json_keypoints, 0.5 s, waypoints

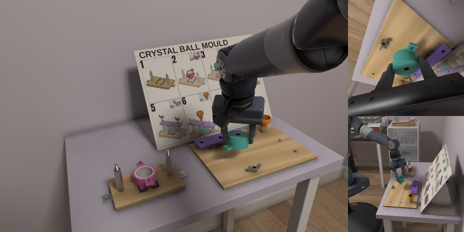R 526 177 84, 29 -6 -96, 8 100 -4, 53. Camera -54 190 450, 85 22 -47, 23 -97 -5
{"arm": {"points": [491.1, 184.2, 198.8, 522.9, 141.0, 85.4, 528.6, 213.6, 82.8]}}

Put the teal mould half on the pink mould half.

{"arm": {"points": [431.0, 269.5, 238.6, 474.4, 272.7, 122.6, 434.3, 319.3, 125.2]}}
